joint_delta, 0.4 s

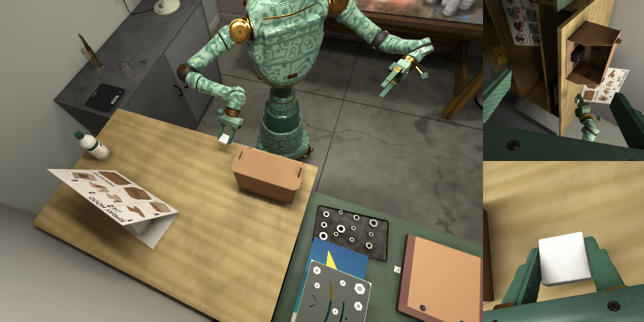R joints 35 74 -48 126 59 -110 129, 429 -457 94, 51 -54 -67, -71 -70 2, 45. L joints 35 43 -5 96 127 -98 -104, 508 266 208, 36 -81 -46, 21 -41 89, 108. Torso joints 485. Base. Camera 1116 -438 1114, -47 2 -88, 28 95 -12

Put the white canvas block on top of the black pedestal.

R543367458541502391501492 L500499500499500500499500 B500500500
